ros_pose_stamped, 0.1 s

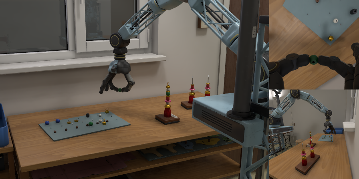R 800 278 134, 1 1 -100, 72 69 1, 16, tips 0 -22 157, 30 98 176, 0 17 160, -30 95 176. Base. Camera -875 940 629, 88 -39 -26, -41 -91 0
pose: {position: {x: 0.8001, y: 0.2784, z: 0.1341}, orientation: {x: 0.391, y: 0.920, z: 0.006, w: 0.001}}
gripper: {position: 0.0159}
thumb: {thumb_x: 0.0000, thumb_y: -0.0217, thumb_z: 0.1573}
index: {index_x: 0.0303, index_y: 0.0976, index_z: 0.1755}
middle: {middle_x: 0.0000, middle_y: 0.0175, middle_z: 0.1595}
ring: {ring_x: -0.0303, ring_y: 0.0951, ring_z: 0.1755}
base: {forward: 0.0000, left: 0.0000, turn_left: 0.000}

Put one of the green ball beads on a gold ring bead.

pose: {position: {x: 0.7953, y: 0.2259, z: 0.1468}, orientation: {x: 0.391, y: 0.920, z: 0.003, w: -0.001}}
gripper: {position: 0.0010}
thumb: {thumb_x: 0.0000, thumb_y: -0.0174, thumb_z: 0.1555}
index: {index_x: 0.0303, index_y: 0.0972, index_z: 0.1757}
middle: {middle_x: 0.0000, middle_y: 0.0113, middle_z: 0.1559}
ring: {ring_x: -0.0303, ring_y: 0.0951, ring_z: 0.1754}
